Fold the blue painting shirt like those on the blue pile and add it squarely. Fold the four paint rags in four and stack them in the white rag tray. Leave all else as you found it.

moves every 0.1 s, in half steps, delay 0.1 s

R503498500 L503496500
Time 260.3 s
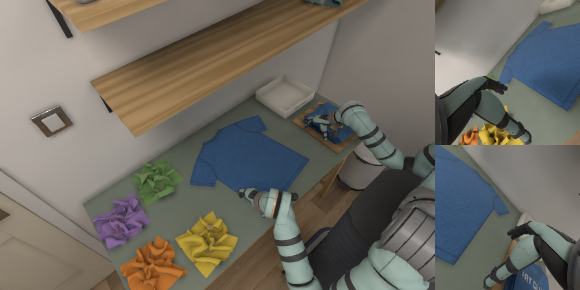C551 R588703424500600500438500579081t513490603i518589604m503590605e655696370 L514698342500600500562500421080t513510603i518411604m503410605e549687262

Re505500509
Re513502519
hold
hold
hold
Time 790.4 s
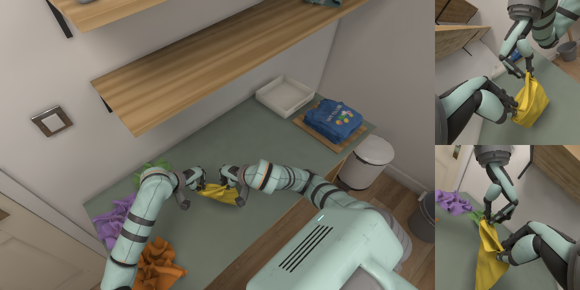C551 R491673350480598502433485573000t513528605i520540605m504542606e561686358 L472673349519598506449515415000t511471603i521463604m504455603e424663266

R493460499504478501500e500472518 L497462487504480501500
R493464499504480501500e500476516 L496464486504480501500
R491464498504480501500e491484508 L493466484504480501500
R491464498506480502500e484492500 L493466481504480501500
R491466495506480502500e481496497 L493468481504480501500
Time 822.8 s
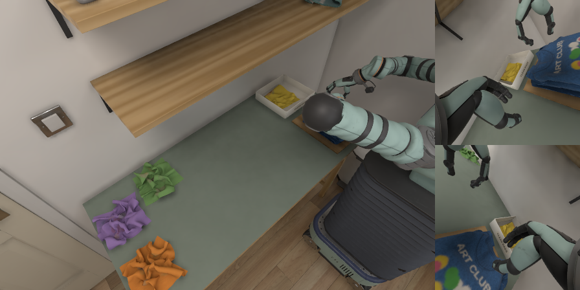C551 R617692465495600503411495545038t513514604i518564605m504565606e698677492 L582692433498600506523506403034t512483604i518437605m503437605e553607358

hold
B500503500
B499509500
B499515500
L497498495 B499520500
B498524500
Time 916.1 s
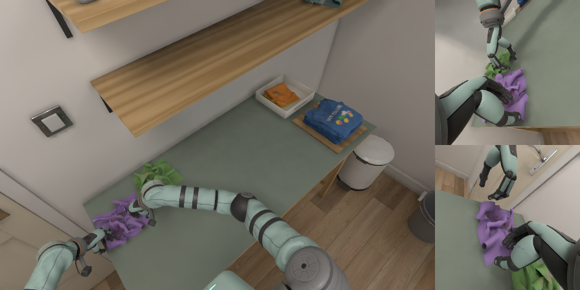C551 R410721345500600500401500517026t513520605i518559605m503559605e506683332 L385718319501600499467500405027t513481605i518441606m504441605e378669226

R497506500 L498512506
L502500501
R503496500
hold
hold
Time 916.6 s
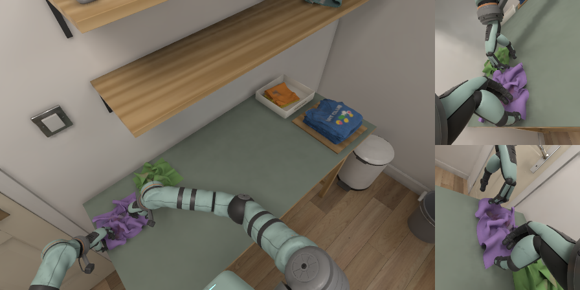C551 R409723346500600500401500517026t513520605i518559605m503559605e505683331 L384721320500600500468500405027t513481605i518441606m504441605e378670227

hold
R504500498 L501498498502502501500
R504502498 L500502500
R504506498 L500506503500504500500
R504510498 L500508503500508500500
R504514498 L500510503500508500500
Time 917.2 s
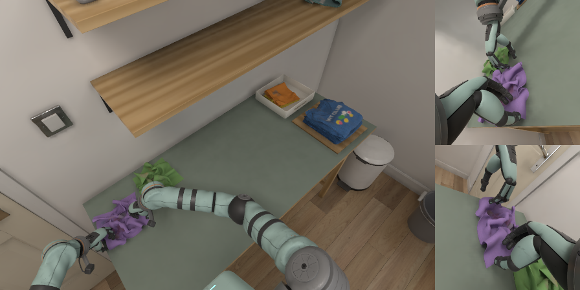C551 R409724345500600500401500517026t513520605i518559605m503559605e505684331 L383723321500600500465500406027t513481605i518441606m504441605e379671228

R501516498 L502514504500506500500
R501516498 L503518505
R501514498 L505522507
R501512498 L506520505
R501510498 L505518504
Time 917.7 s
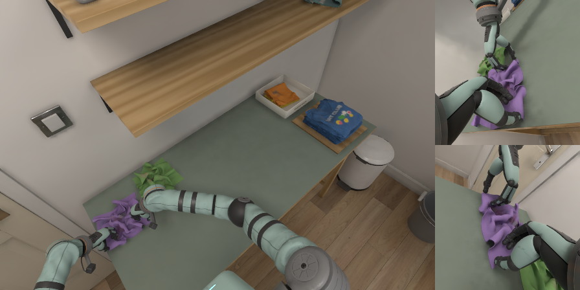C551 R409729345500600500401500517026t513520605i518559605m503559605e505685329 L383728323500600500462500408027t513481605i518441606m504441605e382674231

R503508500 L505514504
R503504500 L504508501
R503502500
Rt500499500 Lm500499500
L500504500
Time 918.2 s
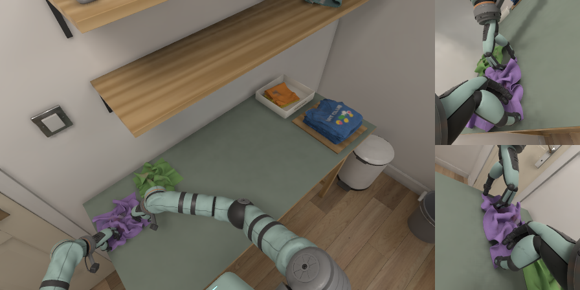C551 R409731345500600500401500517025t513521605i518559605m503559605e504685329 L384731323500600500462500408028t512481605i518441606m504441605e383675232

hold
Rt500502500i500498500m500498500 Lt500496500i500504500m500502501
R500502500t500505500i500496500m500496500 Lt500494500i500506500m500504500
L502504501i500507500m500505500
R499502502i500496500m500496500 Lt500498500i500507500m500506500
Rt500500499i500496500m500496500 L503506503i500507499m500505500
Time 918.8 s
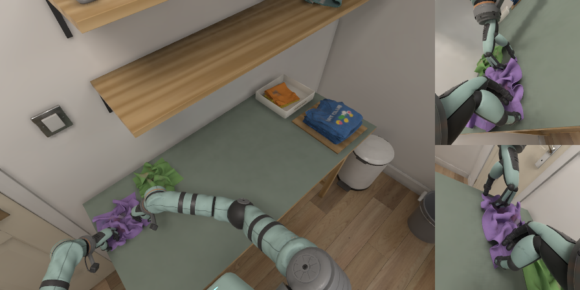C551 R409731345500600500401500517021t513522605i518555605m504555605e504685329 L384730324500600500462500408022t513480605i518446606m504445605e383675232

R497502500i500496500m500496500 Li500507499m500505500
R497502500i500495500m500496500 Li500506500m500505500
R497502500i500495500m500496500 L502506501t500497499i500505500m500505500
Rt500500501i500495500m500496500 Li500506500m500505500
R500502500i500495500m500496500 L503506500i500506499m500505500
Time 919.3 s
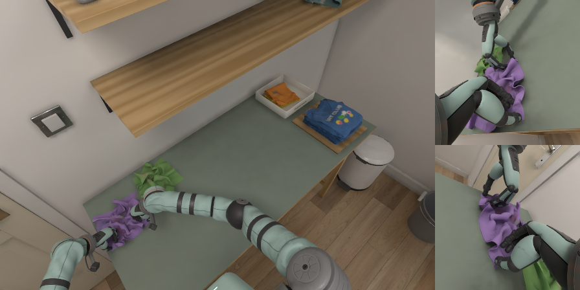C551 R408731346500600500401500517016t513521604i518550605m504549605e503685328 L384731324500600500462499408016t513483605i518455606m504453605e383675233

R500502500i500494500m500495500 L503504500i500506499m500505500
Ri500494500m500495500 Lm500505500
Ri500494499m500495500 L502504501i500503499m500505500
Ri500493498m500495500 Lt500493500i499500500m500500499
Rm500495500 Lt501488498i499503499m500500499
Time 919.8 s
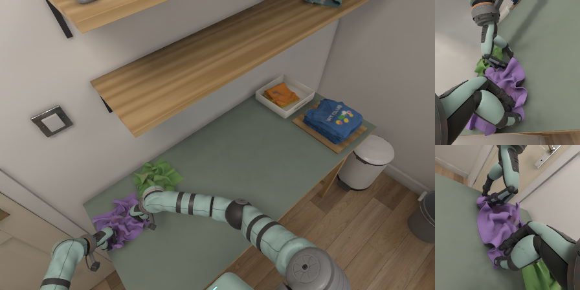C551 R408731346500600500401500517009t513520605i518542605m504543605e503685328 L384731324500600500462500408010t513483605i518461604m504460605e383675233

Rt500506499i500499500m500500499 Lt501483497i499507497m500502498
Rt501511498i499497499m500499499 Lt501483496m500503499
Rt501516496i499495497m500498498 L503504500t501486497
Ri499494498 Lt502488497i499505498m500502500
Rt501511497
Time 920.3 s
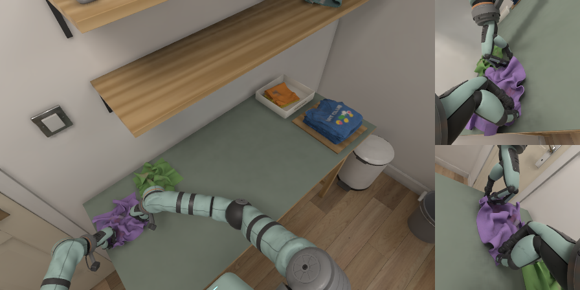C551 R408731346500600500401500517000t513526604i517538604m503540604e503685328 L384731324500600500462500408001t512476604i518464603m504462604e383675233

Lm500503499
Lt502487497
Rt501511497i500494497
R503494500m500497499 L504498498
R506488500 L504490498
R510478501 L507478498m501503499
R513468500 L508468496
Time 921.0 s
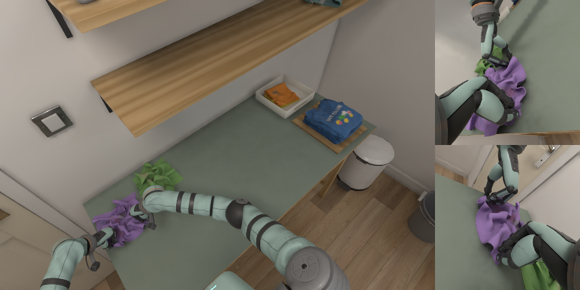C551 R408730346500600500401500517000t513528604i519539604m503539604e504685329 L384730324500600500462500408000t512475604i518464603m503462604e382674232

R514464499 L508464494
R513468497 L508466494
R511474499 L508474496
R507480501 L504482498
hold
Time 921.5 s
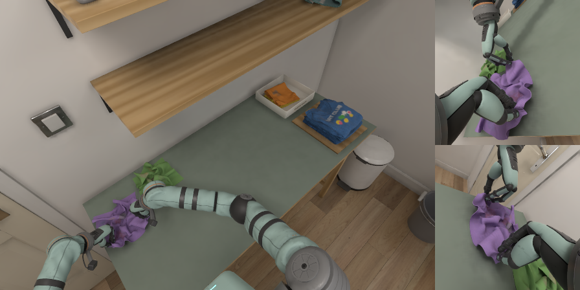C551 R411722346500600500401500517000t513528604i519539604m503538604e507683332 L386722324500600500462500408000t512475604i518464603m504462605e380671231

L503494500
hold
hold
hold
R508488494 L504488493
R512476489 L504476485500496500500
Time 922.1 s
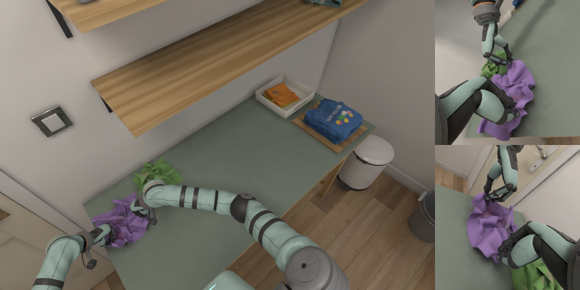C551 R411721346500600500401500517000t513528604i519539604m503538604e507683332 L386721324500600500462500408000t512475604i518464603m504462605e380670230

R517466486 L506464477500492500500
R523458482 L509456471500492500500
R525452479500498500500 L511448468500490500500
R528446479 L513442466500488500500
R528444479 L515442466500488500500
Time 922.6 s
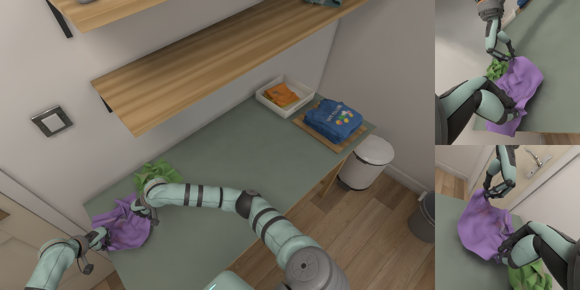C551 R416711342500600500401499516000t513528604i519539604m503538604e512681336 L388710317500600500469500405000t512475604i518464603m504462605e375663221

R528446479498498499500 L520444467498488499500
R530446480 L523444467498488499500
R531444482500498500500 L524442468500490500500
R531442482500496500500 L526440469500490500500
R532442480 L527442468498490499500
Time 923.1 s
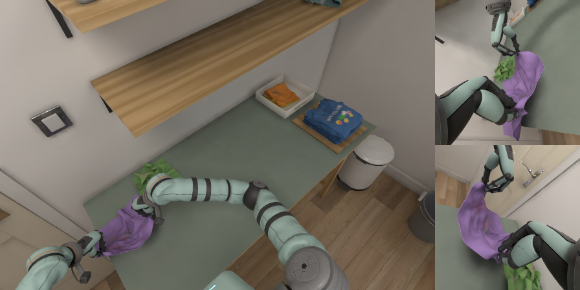C551 R424696337499600501401499515000t513528604i519539604m503538604e517675341 L393695308499600501480500402000t512475604i518464603m504462605e371653213

R534444481498496499500 L527442468498490499500
R534444484 L530444468500490500500
R534444487500496500500 L530446468500490500500
R536448488 L531450469498490499500
R540452489498496499500 L533454470498490499500
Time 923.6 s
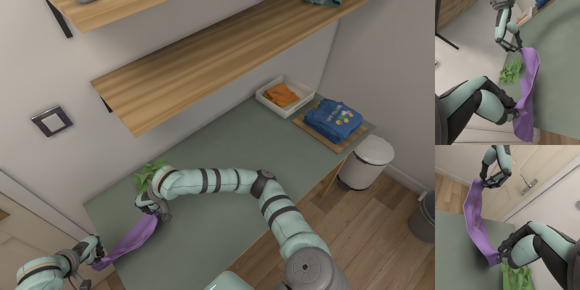C551 R433681333499600501401499512000t512528604i519539604m503538604e523666346 L401680299500600501490501400000t512475604i518464603m504462605e370643208

R540456492498494499500 L534458471500490500500
R542458496500494500500 L543462476500488500500
R550462500500492500500e535484508 L552464481498488499500
R556464505498490499500e539486507 L561466489498488499500
R559466508498490499500 L568466494500488500500
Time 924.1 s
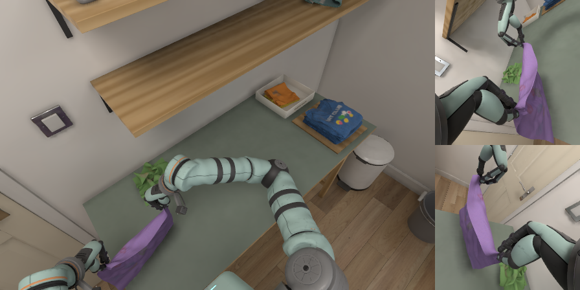C551 R445670332500600500400499505000t512528604i519539604m503538604e533660349 L413670293500600500501500400000t512475604i518464603m504462605e371634211

R559468510500490500500 L569470498500488500500
R561472512500490500500 L569474498500488500500
R561478515498492499500 L568478500500490500500
R558482518500492497500 L567482501498490499500
R557484519501490498500e548500493 L564486504498490499500
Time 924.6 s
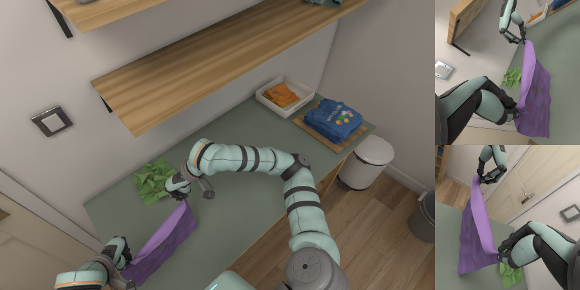C551 R462663336500600500400500497000t512528604i519539604m503538604e549656349 L431663294500600500512500401000t512475604i518464603m504462605e376624226

R554486519500490500500 L563486506500492500500
R551490520498492499500 L559488508500492500500
R547492519498494499500 L553492508500494500500
R537494515501496498500 L542494506501496498500
R525494511501496498500 L529496503501496498500
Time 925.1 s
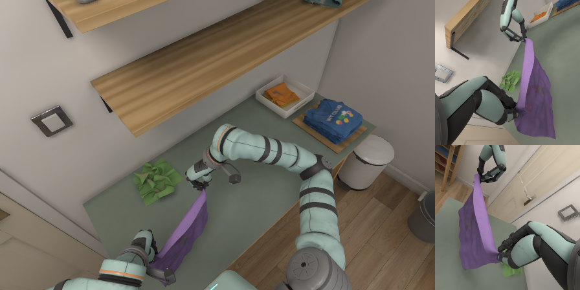C551 R476661342500600500401500489000t512529604i519539604m503538604e561655347 L447661296499600500520500402000t512475604i518464604m504462605e386615241

R510496503 L514498499
hold
R500496497
hold
hold
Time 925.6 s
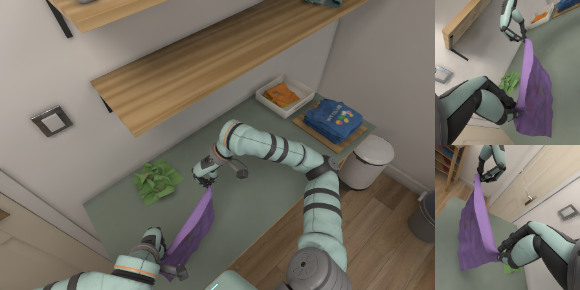C551 R478661343500600500401500487000t512529604i519539604m503538604e562655346 L450661297500600500521500402000t512475604i518463604m504462605e387614242

hold
L500496497
hold
hold
hold
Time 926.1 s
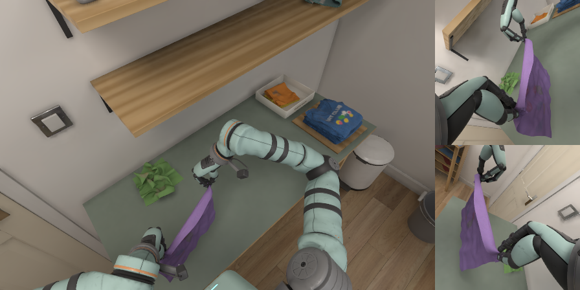C551 R478661343500600500401500488000t512529604i519539604m503538604e562655346 L450661297500600500521500402000t512475604i518463604m504462605e387614242

hold
hold
hold
hold
hold
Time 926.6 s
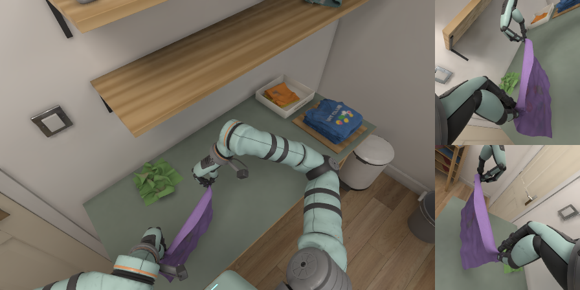C551 R478661343500600500401500488000t512529604i519539604m503538604e562655346 L450661297500600500521500402000t512475604i518463604m504462605e387614242

hold
hold
hold
hold
hold
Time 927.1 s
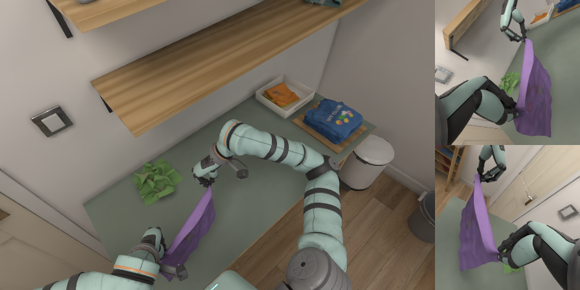C551 R478661343500600500401500488000t512529604i519539604m503538604e562655346 L450661297500600500521500402000t512475604i518463604m504462605e387614242

hold
hold
hold
hold
hold
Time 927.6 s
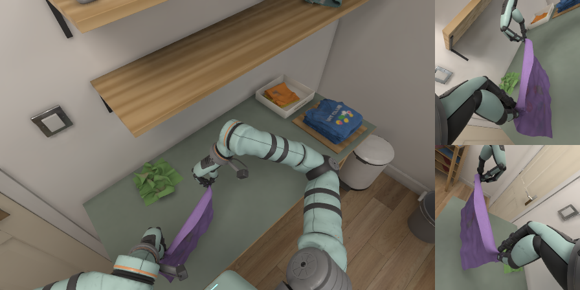C551 R478661343500600500401500488000t512529604i519539604m503538604e562655346 L450661297500600500521500402000t512475604i518463604m504462605e387614242

hold
hold
hold
hold
hold
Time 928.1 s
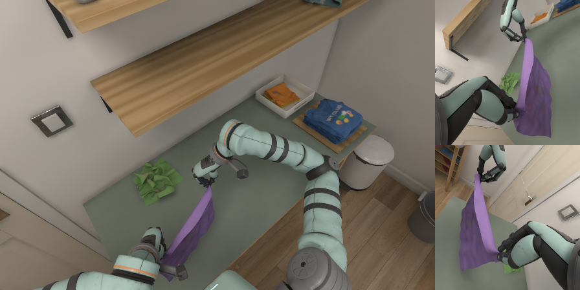C551 R478661343500600500401500488000t512529604i519539604m503538604e562655346 L450661297500600500521500402000t512475604i518463604m504462605e387614242

hold
hold
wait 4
R501504498 L501506496
R501514498 L505514497
R501520498500498500500 L507522498
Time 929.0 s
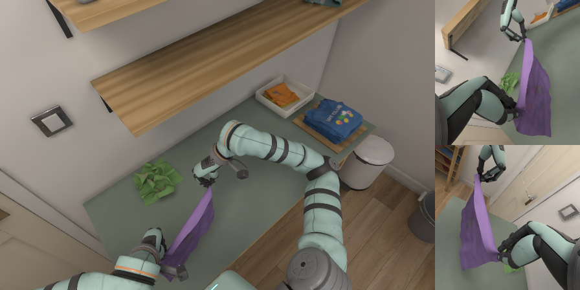C551 R478663343500600500401500488000t512529604i519539604m503538604e563656346 L451663297500600500521500402000t512475604i518463604m504462605e387615243

R501524498e498530496 L507530498500498500500
R498526499500498500500 L507536498
R496524499500498500500 L504536498
R486520504 L503532497
R477518509502498501500 L500528497500498500500
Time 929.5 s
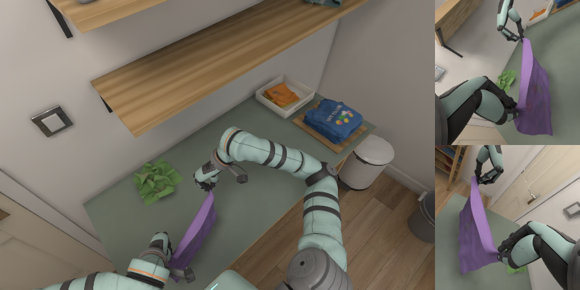C551 R477670344500600499401500486000t512529604i519539604m503538604e562663345 L452672297500600500522500402000t512475604i518463604m504462605e388620247

R470514514 L492526501
R467514517501498498500 L485522506500498500500
R465514517 L473520511
R466514516 L466518516
R470514514 L465518517503498500500
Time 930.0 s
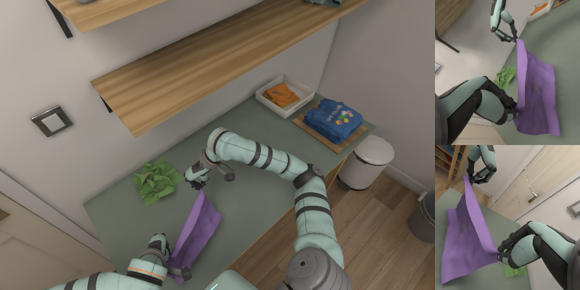C551 R468675349501600500401501484000t512529604i519539604m503538604e553666346 L447679300500600499523499403000t512475604i518463604m504462605e385627246

R474516512 L466518516
R474518512e469524497 L470518514
R474520512 L471520512
R475520511 L471522512500500500500
R477520512 L474522512
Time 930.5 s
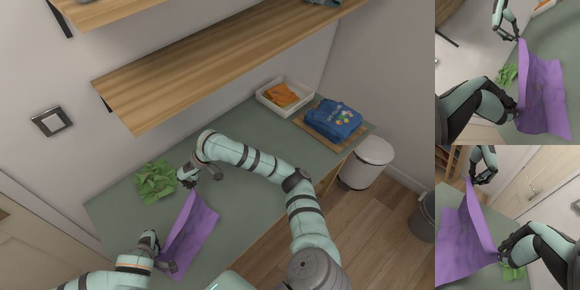C551 R460681353501600500401501484000t512529604i519539604m503538604e545671346 L438686305500600500524500403000t512475604i518463604m504462605e381635242

R477520512 L474522512
R477520512 L474524512
R475520511 L474522512
R477522512502500501500 L477522512
R477522512 L477524512
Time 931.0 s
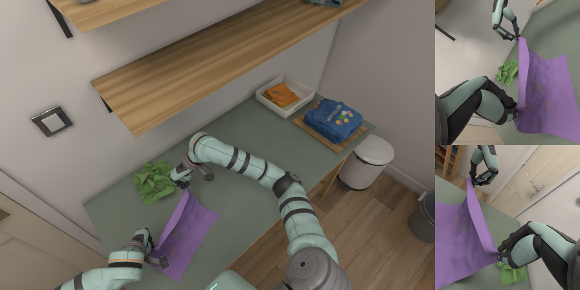C551 R453688357500600500401500484000t512529604i519539604m503538604e539675345 L431693309500600500524500403000t512475604i518463604m504462605e379641239

R477522509 L474524512
R478522510 L474524512
R477520512 L475524511
R477520512 L477524512
R477522512 L477524512
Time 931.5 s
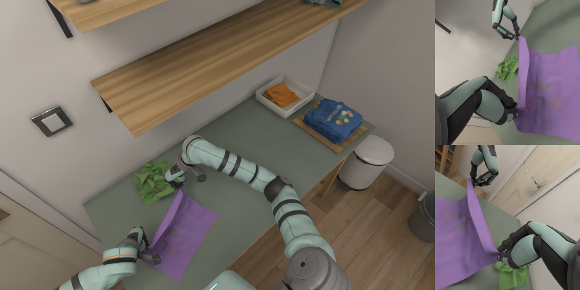C551 R447695361500600500401500484000t512529604i519539604m503538604e532678343 L424701313500600500524500403000t512475604i518463604m504462605e378647236

R477522512 L477524512
R478522510 L475524511
R478522510 L475524511
R480522512 L477524512
R481520510 L480522512
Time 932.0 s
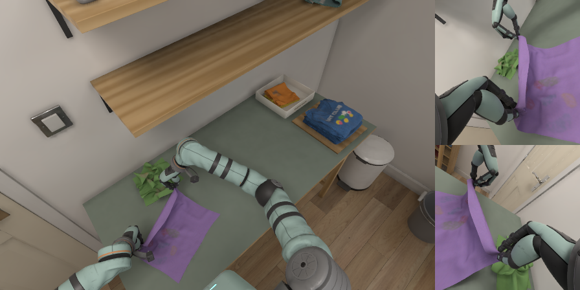C551 R440702365500600500401500484000t512529604i519539604m503538604e526679341 L417708317500600500524500403000t512475604i518463604m504462605e377652235

R482518509 L481520510
R486512504 L485516506
R493508502 L490510502
R504504498 L501504498
R515500492 L511500493
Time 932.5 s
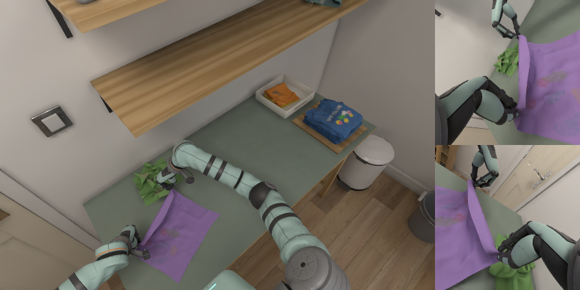C551 R437706366500600500401500484000t512529604i519539604m503538604e523680340 L413713319500600500524500403000t512475604i518463604m504462605e378655235

R526498485e518516494 L519500487
R531500479 L524502484
R534502479 L524502484
R532502480 L526502485
R527500483 L520502488
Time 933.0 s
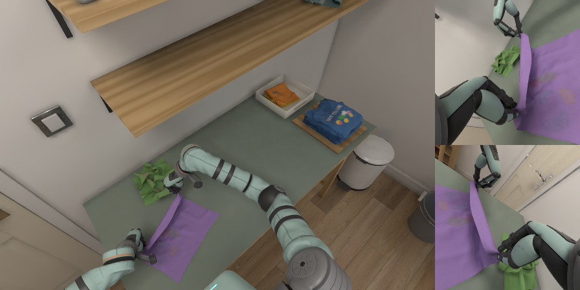C551 R445707362500600501401500485000t512529604i519539604m503538604e531685339 L419714315500600500524500403000t512475604i518463604m504462605e378657235

R519498490 L513500490
R509498492 L508498494
hold
hold
hold
R509498495 L505498497
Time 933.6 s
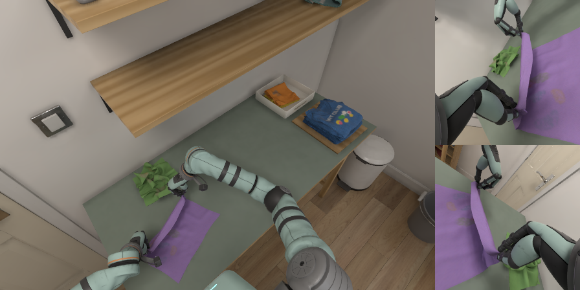C551 R448708360500600500401500484000t512529604i519539604m503538604e534685339 L421714314500600500524500403000t512475604i518463604m504462605e379657235

R516500490 L511498493
R524504487500502500500 L519500490500502500500
R533506483500504500500 L524502487500504500500
R536510478 L527506486500504500500
R539512478500502500500 L528508485500504500500
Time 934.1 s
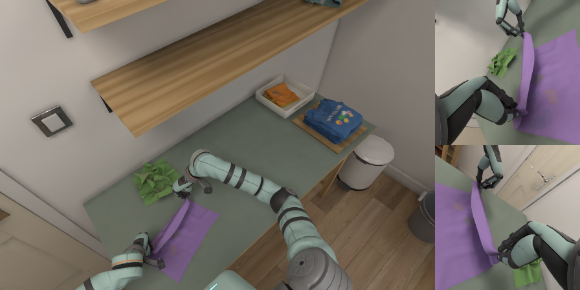C551 R454709357500600501401500486000t512529604i519539604m503538604e542688337 L425715313500600500522500403000t512475604i518463604m504462605e379659237

R538516480500504500500 L528508485
R536518478 L528510485500502500500
R536520478 L528512485
R537524481498500499500 L526514485
R534526481e528520476 L524516487
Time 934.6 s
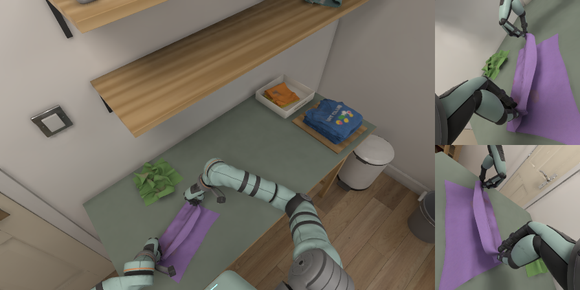C551 R464715352500600501401500488000t512529604i519539604m503538604e554692333 L433719309500600500520500402000t512475604i518463604m504462605e382663238

R531528482 L524518484
R525528482 L521518484
R520526485 L519514487
R515520489 L513510490
R509514492 L509508492
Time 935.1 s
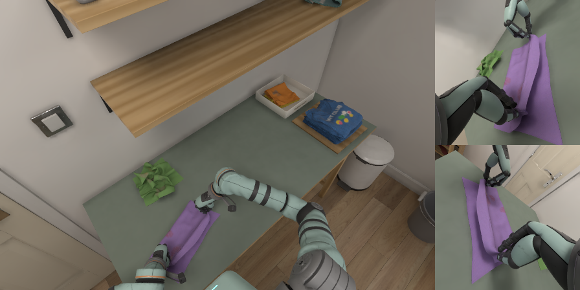C551 R471723348500600500401500488000t512529604i519539604m503538604e560696327 L439724306500600500521500402000t512475604i518463604m504462605e384668239

R504506495
hold
hold
hold
R500500497 L500502497
R501506498 L500506497
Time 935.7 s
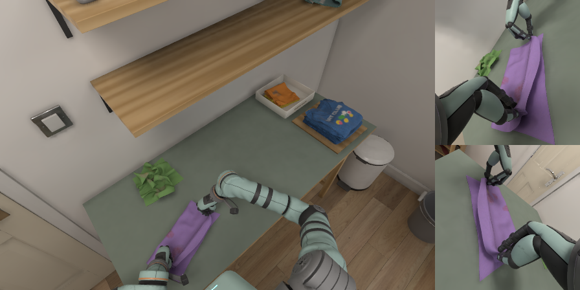C551 R472725348500600500401500488000t512529604i519539604m503538604e561697326 L440725305500600500521500402000t512475604i518463604m504462605e384669239

R501510498 L500510497
R500512500 L501512496
R500514500 L501514496
R500514500 L500514497
R500510500 L500510497
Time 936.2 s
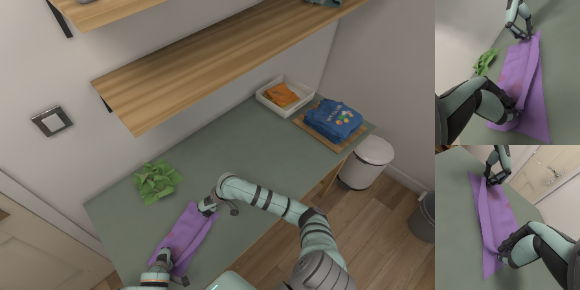C551 R472730348500600500401500488000t512529604i519539604m503538604e561699325 L440730305500600500520500402000t512475604i518463604m504462605e385672239

R501506498 L500508497
hold
Rm501499500
hold
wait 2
R501502498t501507498i498496498m500501500 L501500496t502490497i499502499m499500499
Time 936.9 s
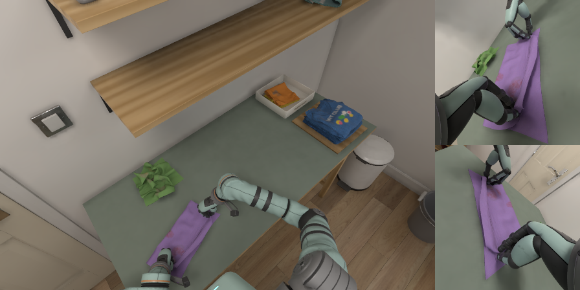C551 R472730348500600500401500488000t513529604i519539604m504538604e561699324 L440731305500600500520500402000t512475604i518463604m504462605e385673238

R504502498t501500499i499505501m499509501 L501500493t501498499i500491502m499489501
R506502500t500492500i499517501m500515501 L499500492t501509500i500477503m499479501
R506500500t500489501i500519501m500518501 L501500490502500501500t501513501i501473502m500476502
R507498498500500503500t500488501i500520500m500516501 L502500491t501516501i499474499m500480500
R507500498t500490501i499516499m500514500 L501502493t500512500i498477497m500483499
